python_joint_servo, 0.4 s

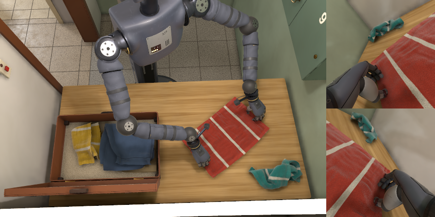R joints 60 19 -95 72 26 -50 75, 610 -51 19, 2 1 -100, 99 11 2, 32, tips 14 23 124, 21 70 126, 4 70 125, -13 71 122, -28 73 109. L joints 39 52 -68 86 25 -44 62, 569 325 18, 2 0 -100, -99 -12 -2, 33, tips 14 -23 125, 21 -70 125, 4 -71 126, -12 -71 122, -28 -73 109. Torso joints 798. Base. Camera 715 -332 1402, -31 17 -94, 53 85 -2
right.servo_j([1.042, 0.331, -1.664, 1.261, 0.448, -0.873, 1.305])
right.gripper.move(0.032)
right.move_thumb(0.014, 0.023, 0.124)
right.move_index(0.021, 0.070, 0.126)
right.move_middle(0.004, 0.070, 0.125)
right.move_ring(-0.013, 0.071, 0.122)
right.move_little(-0.028, 0.073, 0.109)
left.servo_j([0.680, 0.903, -1.192, 1.505, 0.430, -0.763, 1.077])
left.gripper.move(0.033)
left.move_thumb(0.014, -0.023, 0.125)
left.move_index(0.021, -0.070, 0.125)
left.move_middle(0.004, -0.071, 0.126)
left.move_ring(-0.012, -0.071, 0.122)
left.move_little(-0.028, -0.073, 0.109)
torso.move(0.798)
base.move(0.000, 0.000, 0.000)

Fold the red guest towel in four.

right.servo_j([1.039, 0.336, -1.664, 1.271, 0.444, -0.878, 1.309])
right.move_thumb(0.015, 0.025, 0.124)
right.move_index(0.021, 0.068, 0.126)
right.move_middle(0.004, 0.068, 0.125)
right.move_ring(-0.013, 0.069, 0.122)
right.move_little(-0.028, 0.072, 0.109)
left.servo_j([0.673, 0.908, -1.192, 1.513, 0.425, -0.765, 1.083])
left.move_thumb(0.015, -0.024, 0.125)
left.move_index(0.021, -0.069, 0.125)
left.move_middle(0.004, -0.069, 0.125)
left.move_ring(-0.012, -0.069, 0.122)
left.move_little(-0.028, -0.071, 0.109)
